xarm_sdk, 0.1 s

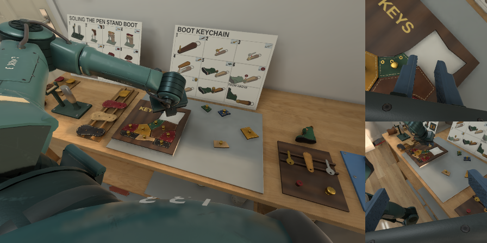R 300 -248 373, 20 91 -36, 98 -20 3, 110. L 444 331 89, 36 41 -84, 75 -66 0, 25. Base. Head 32 47. Camera 96 42 503, 58 36 -73, 53 -85 0
right.set_servo_cartesian([300.0, -248.0, 372.8, 175.4, -68.8, 82.6])
right.set_gripper_position(850)
left.set_servo_cartesian([443.6, 330.6, 88.8, 179.9, -33.3, 49.0])
left.set_gripper_position(196)
base.move(0.0, 0.0, 0.0)
head.move(32.1, 47.2)

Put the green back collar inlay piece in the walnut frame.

right.set_servo_cartesian([300.3, -248.1, 372.5, 175.5, -68.8, 82.6])
left.set_servo_cartesian([483.6, 297.3, 90.8, 179.9, -33.3, 53.5])
